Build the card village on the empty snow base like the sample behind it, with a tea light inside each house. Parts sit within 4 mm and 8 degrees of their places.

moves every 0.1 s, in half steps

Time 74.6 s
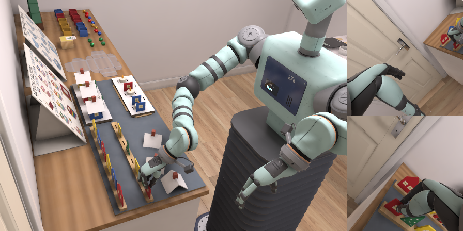C537 R497696409493600497405492470000t513532605i514544606m506537562e528653493 L562641360500600500591500542080t513510603i518411604m503410605e654594346

R500474504t501507497i501493497m500500498
R502456504t501508497m500500497
R502440504i501496498
R499428514m500500497
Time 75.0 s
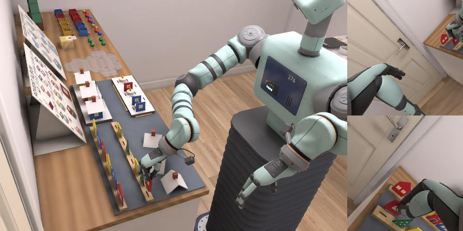C537 R496686410493600497405492470000t513531605i515542605m506537559e526651493 L562641360500600500591500542080t513510603i518411604m503410605e654594346

R497422530e479478519
R490428552
R485438575m500500497
R482450593 L500496504
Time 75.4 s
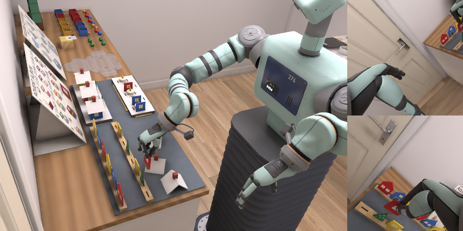C537 R494671422493600497405492470000t513531605i515542605m506537556e521648502 L562641360500600500591500542080t513510603i518411604m503410605e654593346

R480462601
R480470603e482498587
R480476603e486494591
R479482605502504500500
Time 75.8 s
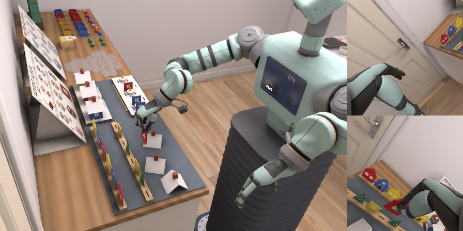C537 R489665445492600497405492470000t513531605i515542605m506537555e518649521 L562641361500600500591500542080t513510603i518411604m503410605e654594346

R479486607502510498500
R480488603500518498500
R482492595500528500500
R484496587502534500500
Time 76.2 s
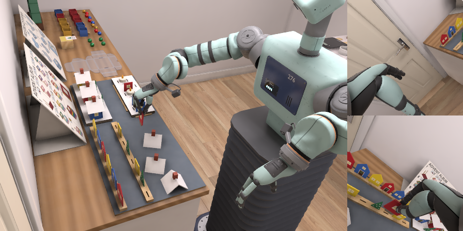C537 R485663466492600498401492485000t513531605i515542605m506537555e519647539 L562641361500600500591500542080t513510603i518411604m503410605e654594346

R484496583502538498500
R485498581500538498500
R483500581500538500500
R483500581502538500500
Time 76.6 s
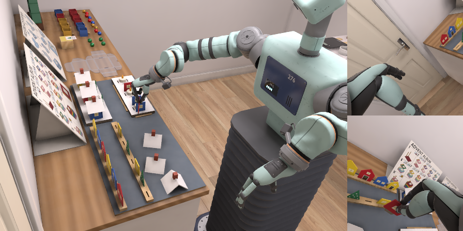C537 R481663484492600500401492514000t513531605i515542605m506537555e521644550 L562641361500600500591500542080t513510603i518411604m503410605e654594346

R485500581502536500500t502509497i500498499m500500499
R485502579500536500500
R485502579500538500500
R485504579502538500500
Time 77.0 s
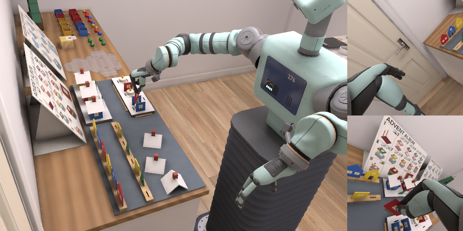C537 R478664501493600502409492541000t513531605i514542605m506537554e523639560 L562641361500600500591500542080t513510603i518411604m503410605e654594346

R485506579502536500500e515482535
R485508579500536500500e517486533
R487510579500536500500e515478531
R487512578502536500500e513464533
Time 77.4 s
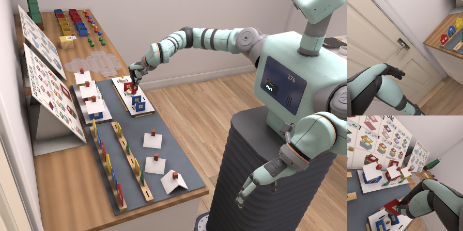C537 R475666516493600504421492561000t513531605i514542605m506537554e527634568 L562641361500600500591500542080t513510603i518411604m503410605e654594346

R485514577502536500500e511468526
R485516577500536500500
R487520576500536500500
R487526574500536500500
